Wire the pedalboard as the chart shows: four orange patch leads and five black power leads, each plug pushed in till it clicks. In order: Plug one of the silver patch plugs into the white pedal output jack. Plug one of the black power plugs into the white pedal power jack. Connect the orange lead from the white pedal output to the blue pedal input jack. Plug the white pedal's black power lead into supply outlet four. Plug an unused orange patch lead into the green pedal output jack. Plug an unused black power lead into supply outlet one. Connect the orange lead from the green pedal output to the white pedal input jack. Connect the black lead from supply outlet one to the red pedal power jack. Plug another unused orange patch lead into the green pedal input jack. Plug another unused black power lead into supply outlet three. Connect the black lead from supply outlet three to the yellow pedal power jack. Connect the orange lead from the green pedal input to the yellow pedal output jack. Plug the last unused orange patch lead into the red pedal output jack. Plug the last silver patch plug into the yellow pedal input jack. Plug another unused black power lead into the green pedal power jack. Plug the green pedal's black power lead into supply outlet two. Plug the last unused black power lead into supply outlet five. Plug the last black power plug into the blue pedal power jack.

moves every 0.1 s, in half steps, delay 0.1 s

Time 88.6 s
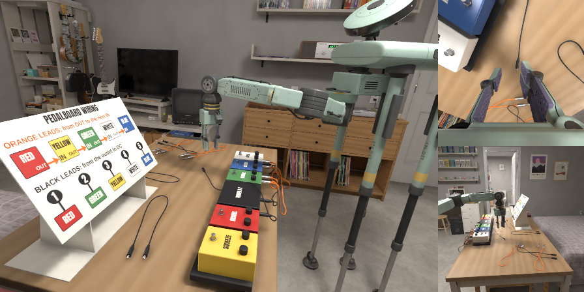C519 R493583487501600502407501463035e578530452

R478554501e486522507
R494554499501502503500
R501542498
R500528500
hold
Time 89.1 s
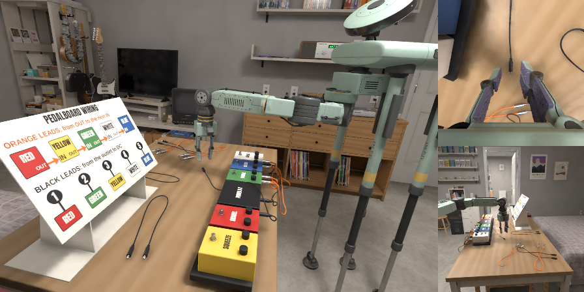C519 R489596487500600502405500470036e573537455

R500504500
hold
hold
R500516500498502499489
R500532500
R500548500496502498500
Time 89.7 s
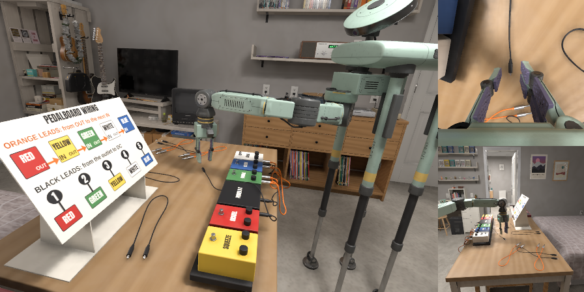C519 R489598487500600501405500470035e573539454

R500552500e497516501
R502544501
R502532501499500502500
R500516500
R500506500
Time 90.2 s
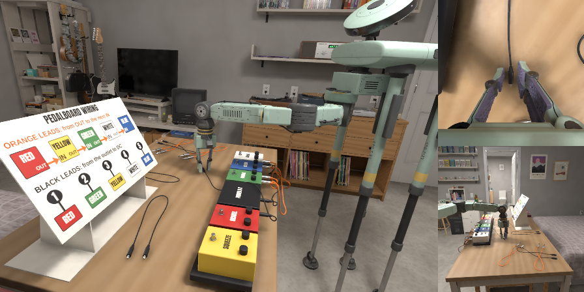C519 R489609487500600500404500471024e573543454

hold
R500500500500500500476
hold
hold
hold
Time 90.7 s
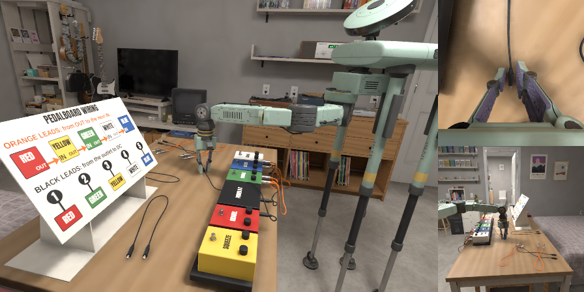C519 R489610487500600499404500471017e573544454

hold
hold
hold
hold
hold
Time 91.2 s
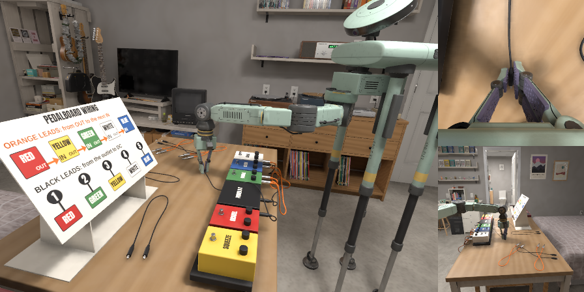C519 R489610487500600499404500471010e573544454

hold
R500488500
R500472500
R500448500
R500430500
